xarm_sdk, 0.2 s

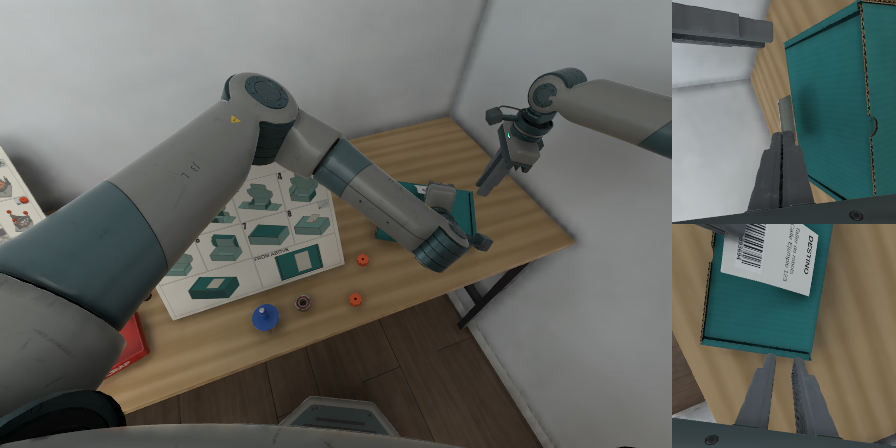R 688 -316 934, 1 13 -99, 99 -10 0, 19. L 634 -176 954, 87 -15 -47, -47 5 -88, 0. Base. Head 5 53. Camera 130 3 1488, 59 6 -80, 9 -100 0
right.set_servo_cartesian([687.8, -315.8, 934.3, 180.0, -7.4, 84.1])
right.set_gripper_position(128)
left.set_servo_cartesian([633.9, -175.8, 954.4, -117.9, -1.3, -98.8])
left.set_gripper_position(2)
base.move(0.0, 0.0, 0.0)
head.move(5.1, 53.1)

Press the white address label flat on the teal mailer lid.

right.set_servo_cartesian([684.5, -276.3, 930.8, 177.6, -0.3, 83.9])
left.set_servo_cartesian([623.8, -174.2, 931.2, -114.3, -1.3, -99.4])
left.set_gripper_position(5)
